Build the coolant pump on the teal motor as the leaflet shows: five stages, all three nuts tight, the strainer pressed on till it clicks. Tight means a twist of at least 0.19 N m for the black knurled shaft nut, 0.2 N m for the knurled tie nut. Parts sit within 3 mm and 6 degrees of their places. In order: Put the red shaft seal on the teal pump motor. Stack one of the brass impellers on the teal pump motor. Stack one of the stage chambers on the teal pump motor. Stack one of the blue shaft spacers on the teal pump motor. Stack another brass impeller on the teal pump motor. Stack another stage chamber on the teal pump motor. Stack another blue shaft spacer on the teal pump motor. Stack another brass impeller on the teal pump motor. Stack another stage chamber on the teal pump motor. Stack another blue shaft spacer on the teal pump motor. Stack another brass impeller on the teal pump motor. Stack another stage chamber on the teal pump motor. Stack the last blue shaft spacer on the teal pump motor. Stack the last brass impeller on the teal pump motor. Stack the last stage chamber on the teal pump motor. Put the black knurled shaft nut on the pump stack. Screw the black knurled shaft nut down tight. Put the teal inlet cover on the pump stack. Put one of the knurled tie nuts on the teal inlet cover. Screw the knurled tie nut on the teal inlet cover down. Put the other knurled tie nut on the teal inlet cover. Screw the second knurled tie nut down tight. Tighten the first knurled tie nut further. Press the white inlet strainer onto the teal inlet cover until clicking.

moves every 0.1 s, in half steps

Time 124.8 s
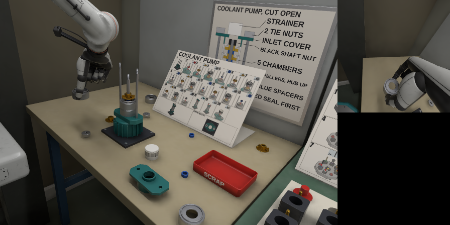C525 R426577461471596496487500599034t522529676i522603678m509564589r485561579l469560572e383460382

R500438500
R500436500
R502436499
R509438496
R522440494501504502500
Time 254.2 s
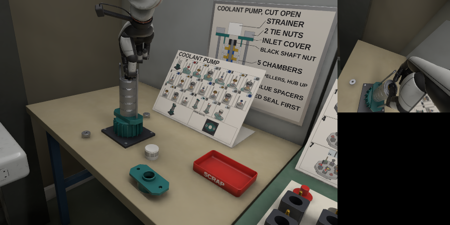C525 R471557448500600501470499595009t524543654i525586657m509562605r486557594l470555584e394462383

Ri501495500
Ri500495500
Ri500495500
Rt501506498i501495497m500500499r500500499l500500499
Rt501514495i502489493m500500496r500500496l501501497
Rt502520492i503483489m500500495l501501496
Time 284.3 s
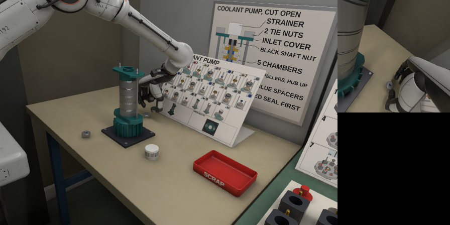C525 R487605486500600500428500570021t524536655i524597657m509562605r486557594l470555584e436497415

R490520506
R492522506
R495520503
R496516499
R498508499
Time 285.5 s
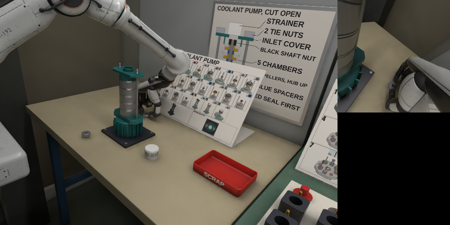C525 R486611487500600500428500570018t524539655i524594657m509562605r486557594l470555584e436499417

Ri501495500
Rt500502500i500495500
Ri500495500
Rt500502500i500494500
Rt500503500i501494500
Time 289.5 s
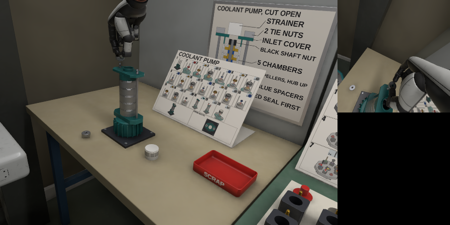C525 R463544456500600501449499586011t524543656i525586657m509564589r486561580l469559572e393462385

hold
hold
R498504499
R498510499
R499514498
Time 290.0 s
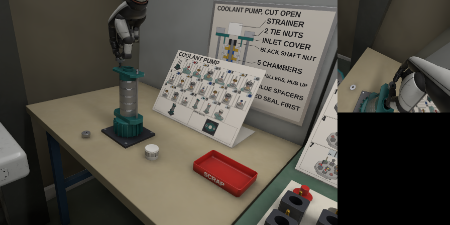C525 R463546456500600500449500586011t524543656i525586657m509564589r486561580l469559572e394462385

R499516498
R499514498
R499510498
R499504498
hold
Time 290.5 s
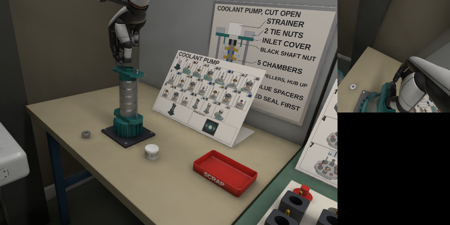C525 R463549456500600500449500586010t524543655i525586657m509564589r486561580l469559572e394462386

hold
R499500498500520500500t503519491i503482491
R499500498500544500500t504520490
R499500498501566498500i504481490
R499500496501578498500
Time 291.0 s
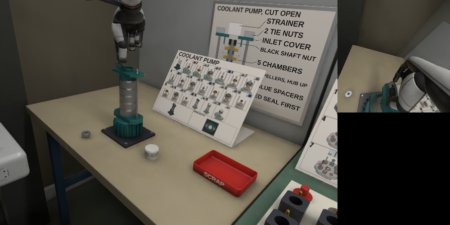C525 R464549456500600500484500599011t525543655i525586657m509564589r486561580l469559572e386460382

R499500496501580498500
R497500495501576498500
R495500497501568496500
R495500497501560496500
R495500497501554498500
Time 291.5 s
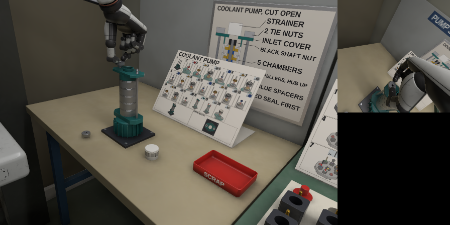C525 R464549455499600500546500589010t525543655i526586658m509564589r486561580l469559572e369460373

R495500497501548498500
R494500498499536498500
R494500498499516498500
R496500501
hold
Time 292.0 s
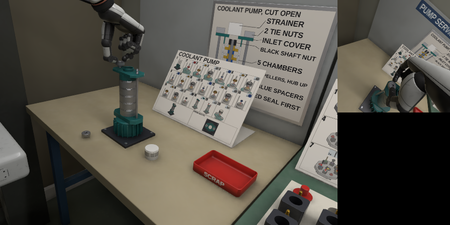C525 R464549455500600500564499577010t525543655i526586658m509564589r486561580l469559572e364460369

Rt503519491i503482491
Rt501510496i501491496
Rt499500500i499500500
R494496500t500499500i500501500
R494494500t500498500i500502500
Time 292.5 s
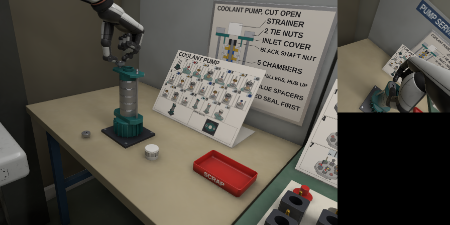C525 R463548455500600500564500577011t524543655i526587658m509564589r486561580l469559572e364461369

R496490499t500497500i500502500
R498488499t500496500i499503500
R498488499t500492500i499510499m500498507r500498506l500500503
R498488499t498488505i498514501m500497510r500498505l501497507
Rt495487513i496516511m500498510r500496506l500498504
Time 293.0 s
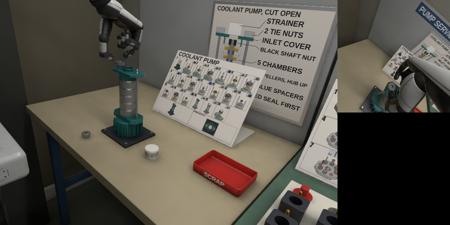C525 R462545455500600500564500577029t523531659i524601659m509561597r486558585l469557577e363461368

R500496500t497487518i497511519m500500508r500499507l501498507
R506498508t500492514i499504514m500501506l501499506
R517498521t502497507i501500506r500501505l501498504
R522500525t501501502i500503502r500500503l500500502
R519500522t501501501m500500501l500500501
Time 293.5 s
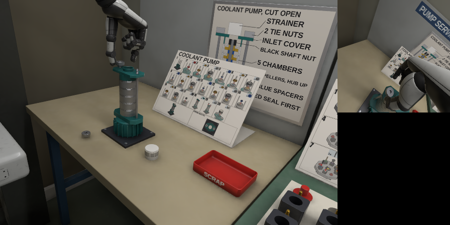C525 R466545460500600500564500577044t522521676i522611677m509562605r486557593l469556584e367460370

R507500519t500498500
R498498524t499500500
R496500532t501504500
R502500532t502507500
R514500526t501510500
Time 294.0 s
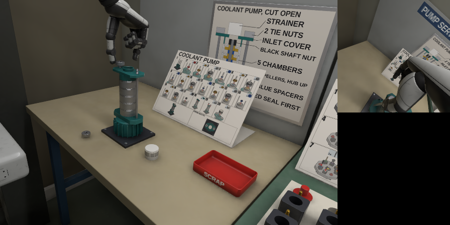C525 R466545466500600500564500577053t524513677i521612678m509562605r486557593l469556584e371460373

R523500521t499511500
R531500508t496511499
R532502496t494508499
R529500483t491505499
R522500473t489500500
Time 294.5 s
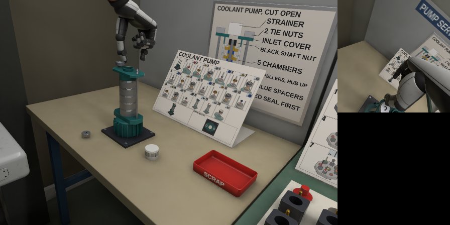C525 R473545467500600500564500577037t522529676i521612678m509562605r486557593l469556584e376460377

R509500467t493496500
R496500468t495493501
R485500469t497489501
R477500477t500488501
R470500488t503488501
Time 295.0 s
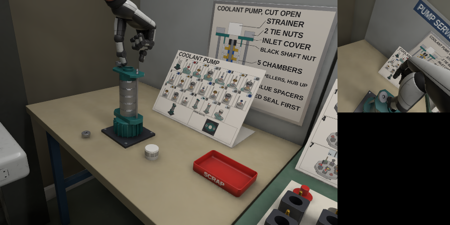C525 R472545460501600500564499577043t513522676i521612678m509562605r486557593l469556584e372460374

R465502499t505490501
R468502512t508494501
R477502523t510499501
R491500527t508503500
R501498529t505506500
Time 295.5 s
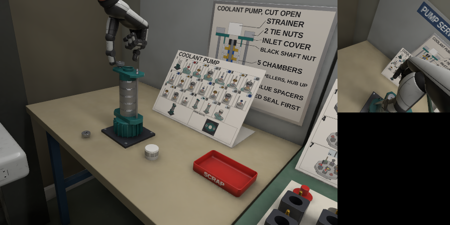C525 R466546465500600500564500577054t524512677i521612678m509562605r486557593l469556584e370460372

R512498526t501508500
R522500518t499509500
R529500508t497508500
R530500496t494508499
R529500483t491505499
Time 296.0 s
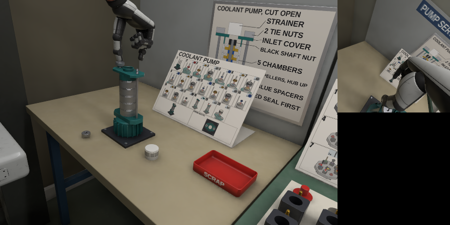C525 R472546469500600500564500576042t531524676i521612678m509562605r486557593l469556584e375460377

R524500473t488503499
R511500466t489497500
R497500466t492493500
R485500469t494488501
R476500475t498488501
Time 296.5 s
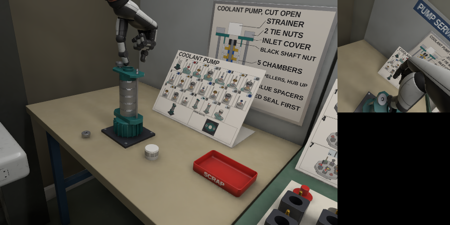C525 R473545462501600501564499577040t514526675i521612678m509562605r486557593l469556584e373460375

R469502485t502488501
R467502500t504489501
R470502513t506493501
R476502520t508499501
R489500526t508503501
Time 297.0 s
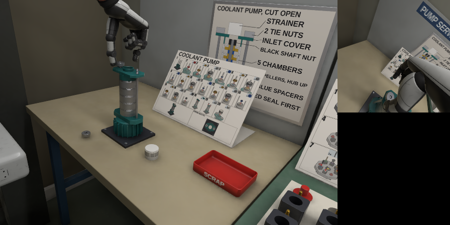C525 R466546463500600500564500577055t519511677i521612678m509562605r486557593l469556584e369460372

R501500529t506506500
R514500524t504508500
R522500518t501510500
R529498508t498510500
R532498496t495509499
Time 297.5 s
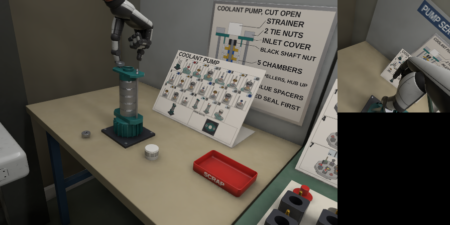C525 R470546469500600500564500577047t531519677i521612678m509562605r486557593l469556584e375460376

R529498483t492507499
R524500473t488504499
R511500466t488497500
R499500467t492493500
R485500469t494488501
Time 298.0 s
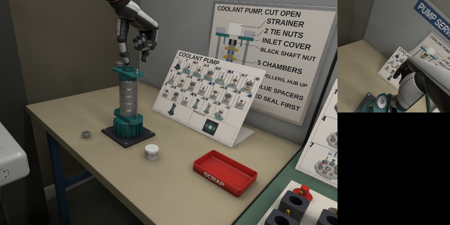C525 R474546463500600500564499577036t517529675i521612678m509562605r486557593l469556584e374460376

R476500475t499487501
R469500485t502487501
R466502497t505488501
R472504503t507492501
R487502503t509498501
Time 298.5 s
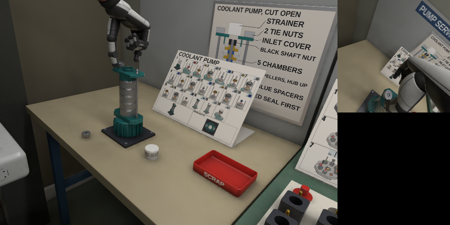C525 R467546461501600500564500577053t519513676i521612678m509562605r486557593l469556584e369460372

Rt507501501
Rt504503501
Rt502505500
R499500498t501506500
R497500497t501506500
R495500505t500507500
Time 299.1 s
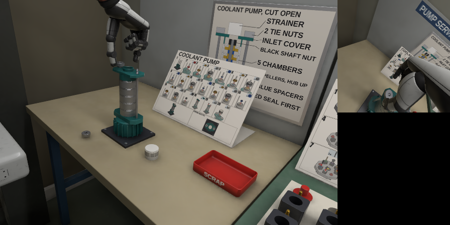C525 R467546461500600500564500577050t523515677i521612678m509562605r486557593l469556584e369460372

R492500521t500507500
R496500530
R504498532t501509499
R514498526t499510499
R523500521t497510499
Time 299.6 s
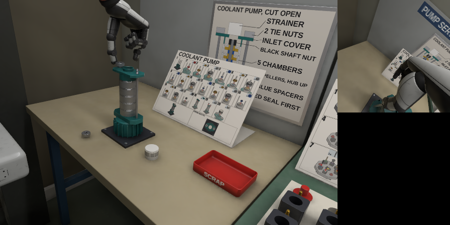C525 R467546467500600500564500577047t526518677i521612678m509562605r486557593l469556584e372460374

R531500508t496508499
R532500496t495505500
R529500485t492502500
R521500475t493498500
R510500470t496495500
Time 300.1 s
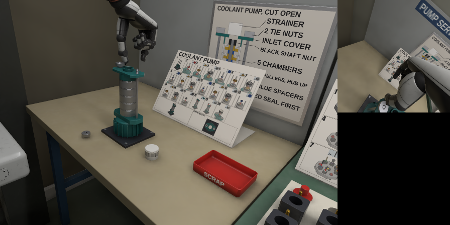C525 R474546466500600500564500577036t523529676i521612678m509562605r486557593l469556584e376460377

R498500468t497492501
R485502469t498488501
R475502477t501486501
R468502487t503485501
R465504501t506488501
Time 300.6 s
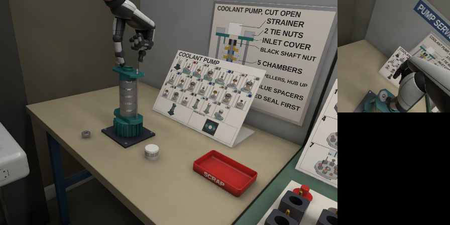C525 R471545460501600500564499577046t516520676i521612678m509562605r486557593l469556584e371460373

R470504513t507493501
R477502523t506499500
R491500527t503503500
R501498527t502505500
R512498524t500505500
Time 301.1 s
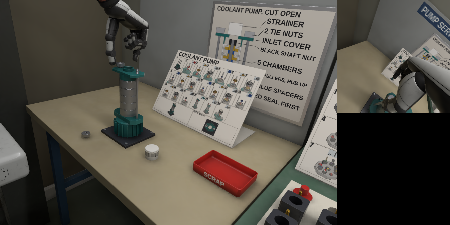C525 R466546466500600500564500577054t525512677i521612678m509562605r486557593l469556584e371460373

R522500518t499507500
R529500508t498508500
R532500496t496509500
R529502485t492507500
R524502473t490505500
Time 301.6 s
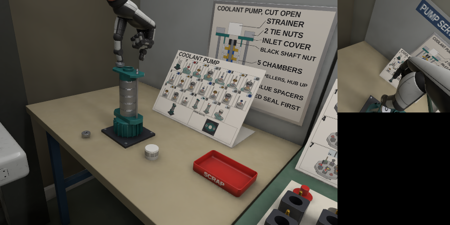C525 R472545468500600500565500576042t531524677i521612678m509562605r486557593l469556584e376460377

R520502470t488499500
R515502475t491494500
R510492484t493491500
R504476493t498493500
R476472483t502497500
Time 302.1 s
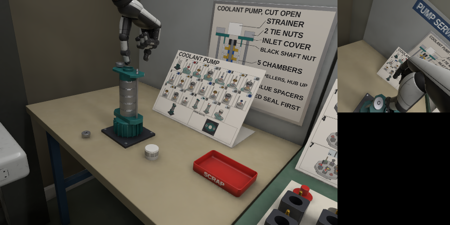C525 R476543463500600500564500577046t518520676i521612678m509562605r486557593l469556584e376460377

R434484460t503499500
R424492453
R447496467t501500500
R475500485
hold
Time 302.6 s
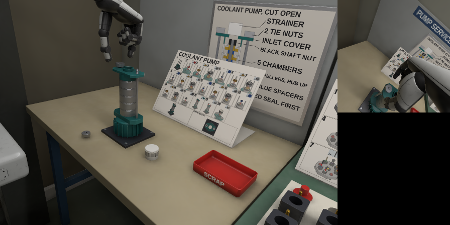C525 R462541455501600501564499577047t521519677i521613678m509562605r486557593l469556584e362461367

hold
hold
R501498498
R499492498
R498486499
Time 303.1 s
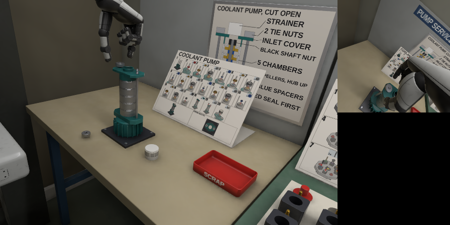C525 R462541455500600500564500577047t521519677i521613678m509562605r486557593l469556584e362461367

R500482500
R500482500
R501488498
hold
hold
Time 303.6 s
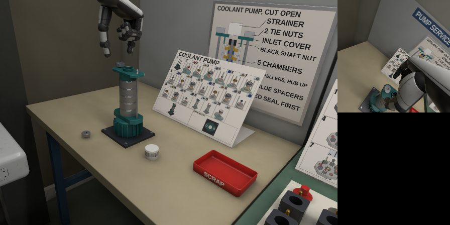C525 R462537455500600500564500577047t521519677i521613678m509562605r486557593l469556584e362461367

hold
R489508501500490500500t501503496i500495490
R477516502500478500500t501509488i501489480
R468522502500470500500t502511479i502490481
R464524503502466501500t500505488i502492490
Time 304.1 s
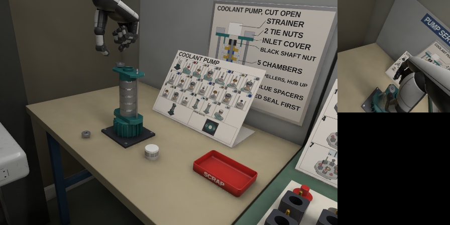C525 R457541456501600500549500587029t523531660i523600657m509562605r486557593l469556584e361461367

R460528502502464501500t501503491i501497498
R460528502500464500500t501506496i500499500
R462528502499464502500t501511496i500497499m500500499r500500499l501500499
R462528502501464502500t500499499i500499500m500500501r500500501l501500500
R460530502501462502500t500499500i500499500m500500501r500500501
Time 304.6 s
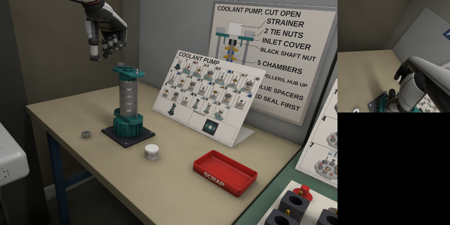C525 R447549457502600501517499599022t524536654i524596656m509562605r486557594l470556584e361461367

R460528502499462502500t500499500l500500501
R463528500499464504500
R465526499499466504500
R470526496499464502500
R475524493501464502500
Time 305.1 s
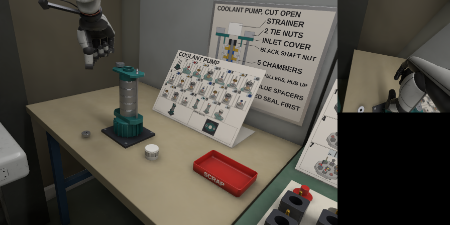C525 R437556457502600501482500598021t524537654i524596656m509562606r486557594l470556585e365460370

R480526490501466504500
R484528483499470502500
R488538466498470501500
R493548448498468501500
R503554433499466502500
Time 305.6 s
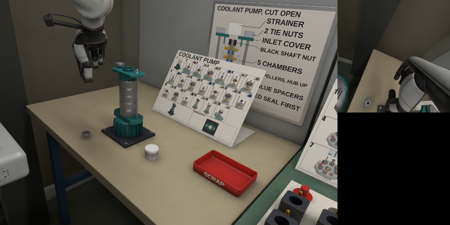C525 R434567448501600501453500588021t524537654i524596656m509562606r486557594l470556585e371460374

R513558427499466502500
R513566442498474501500
R510576463496484501500
R503584480496492501500
R502584494
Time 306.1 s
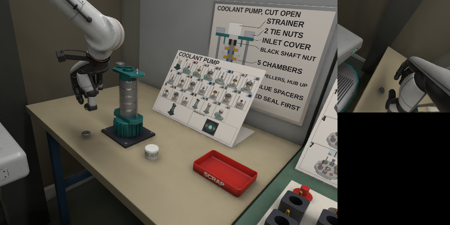C525 R436587437500600501438499579021t524537654i524596656m509562606r486557594l470556585e384460380

R501586498
R498582499
R499562498
R501542498
R500520500
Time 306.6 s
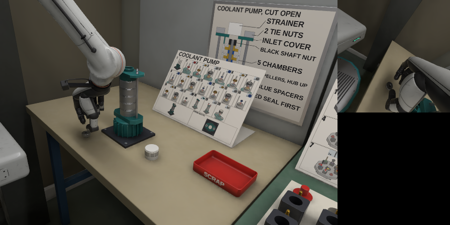C525 R437604437500600500438500579021t524537654i524596656m509562606r486557594l470556585e398463386

hold
hold
hold
R498506501
R495514505
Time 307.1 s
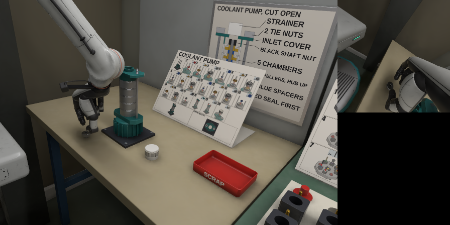C525 R436606438501600500439500579021t524537654i524596656m509562606r486557594l470556585e398463387

R494520507502500501500
R496522507
R497522503
R498516499500500500500
R499508498
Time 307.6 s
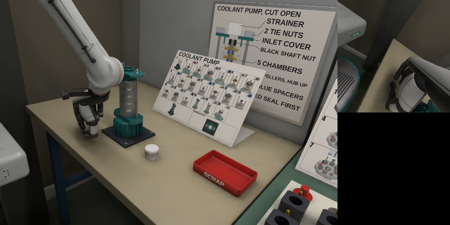C525 R435611439500600501439500579021t524537654i524596656m509562606r486557594l470556585e403465389

hold
hold
Rt500503500i500497500
Rt501505500i501495500
R500500500
Ri501495500
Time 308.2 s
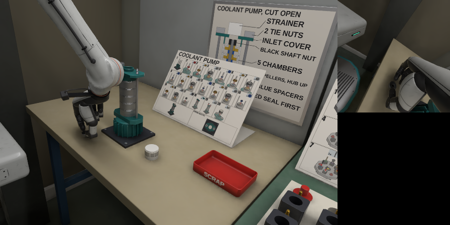C525 R435611439500600501439500579014t524541654i525592656m509562606r486557594l470556585e403465389

Ri500495500
Rt500501500i500495500
Rt500502500i500495500
Rt500503500i501495500
Rt500499500i500498500
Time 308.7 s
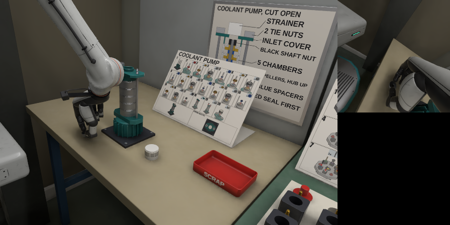C525 R435611439500600501439500579010t524543655i525587657m509562606r486557594l470556585e403465389

Rt501504498i501495497m500500498r500500498l501500499
Rt501509496i502491495m500499495r500500496l501500496
Rt501514495i502488494r500500496
Rm500500495r500500496l501501496
Rt502515495i502487494m500500495r500500496l501501496
